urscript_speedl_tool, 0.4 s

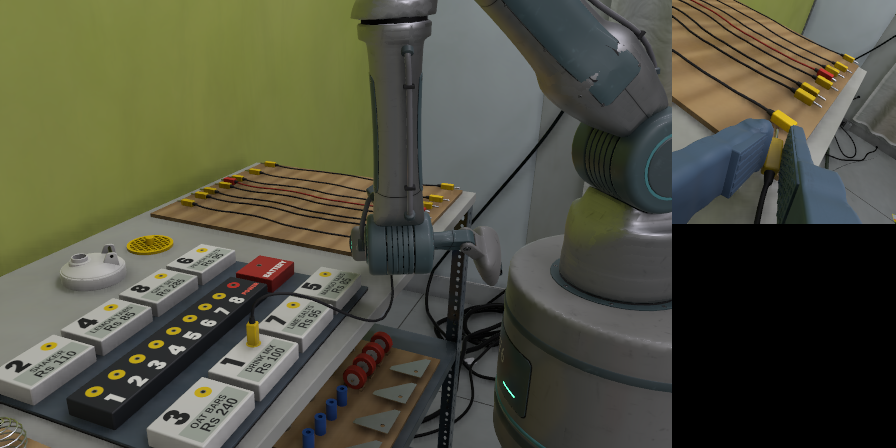R 89 378 903, 6 37 93, 100 -6 -4, 11. Base. Camera 1283, 0 36 93, 100 0 0

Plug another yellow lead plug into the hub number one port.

speedl(in_tool([0.102, -0.094, -0.165, 0.19, -0.49, -0.35]), a=5)
rq_move(255)
set_base([0.000, 0.000, 0.000])
